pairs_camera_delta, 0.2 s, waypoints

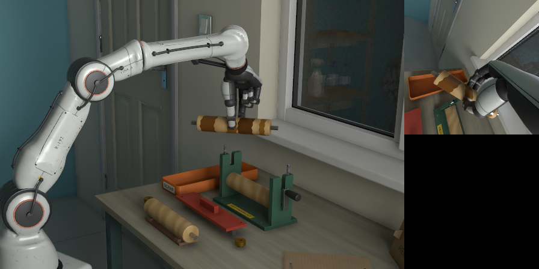R 99 -43 1887, 0 96 27, 26 -26 93, 42, tips 22 35 176, 33 98 178, 9 98 178, -15 61 80, -31 59 72. Base. Camera 1485, 1 -96 -27

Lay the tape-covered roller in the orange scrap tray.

position x=-12 y=+6 z=+26 rotation rx=+0.0 ry=-8.5 rz=-1.8 grip=-15 thumb thumb_x=+3 thumb_y=+36 thumb_z=-11 index index_x=-2 index_y=-18 index_z=-5 middle middle_x=-1 middle_y=-19 middle_z=-7 ring ring_x=+0 ring_y=+0 ring_z=+0 little little_x=+1 little_y=-1 little_z=+0 | base forward=+0 left=+0 turn_left=+0.0
